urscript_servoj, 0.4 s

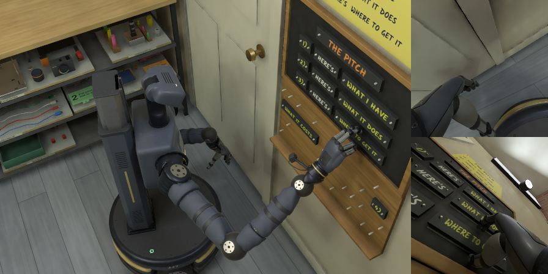R joints 67 61 -31 91 0 -3 75, 652 -382 1020, 96 27 1, -1 -1 100, 61, tips 15 8 124, 24 85 125, 6 85 126, -10 41 64, -22 39 59. L joints -17 16 -21 132 -5 -100 47, 293 169 332, -32 -13 -94, -86 -36 35, 96, tips 15 12 123, 21 -106 124, 4 -106 125, -13 -107 122, -28 -104 102. Torso joints 272. Base. Camera 72 -1356 2207, 7 67 -73, 98 -17 -6
servoj([1.1770, 1.0707, -0.5390, 1.5811, -0.0067, -0.0506, 1.3147]) # right
rq_move(92) # right
set_thumb([0.015, 0.008, 0.124]) # right
set_index([0.024, 0.085, 0.125]) # right
set_middle([0.006, 0.085, 0.126]) # right
set_ring([-0.010, 0.041, 0.064]) # right
set_little([-0.022, 0.039, 0.059]) # right
servoj([-0.2938, 0.2730, -0.3701, 2.3085, -0.0853, -1.7392, 0.8250]) # left
rq_move(0) # left
set_thumb([0.015, 0.012, 0.123]) # left
set_index([0.021, -0.106, 0.124]) # left
set_middle([0.004, -0.106, 0.125]) # left
set_ring([-0.013, -0.107, 0.122]) # left
set_little([-0.028, -0.104, 0.102]) # left
set_torso([0.272])
set_base([0.000, 0.000, 0.0000])

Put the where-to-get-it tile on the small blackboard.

servoj([0.9832, 1.1787, -0.3615, 1.7027, 0.0216, -0.0491, 1.3475]) # right
set_thumb([0.015, 0.009, 0.124]) # right
set_ring([-0.010, 0.040, 0.065]) # right
set_little([-0.021, 0.039, 0.059]) # right
set_base([0.000, 0.000, 0.0002])
